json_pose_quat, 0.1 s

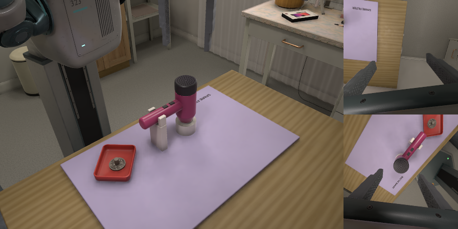R 514 -58 285, 0 0 -100, -97 -25 0, 90. L 692 277 348, 0 0 -100, 0 100 0, 128. Camera 842 -578 568, -46 63 -63, 82 57 -3
{"right": {"position": [0.514, -0.058, 0.285], "rotation": [0.002, -0.790, 0.613, 0.001], "gripper": 0.090}, "left": {"position": [0.692, 0.277, 0.348], "rotation": [0.001, 0.000, -1.000, 0.000], "gripper": 0.128}}

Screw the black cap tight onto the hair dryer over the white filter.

{"right": {"position": [0.513, -0.058, 0.295], "rotation": [0.001, -0.791, 0.612, 0.001]}}
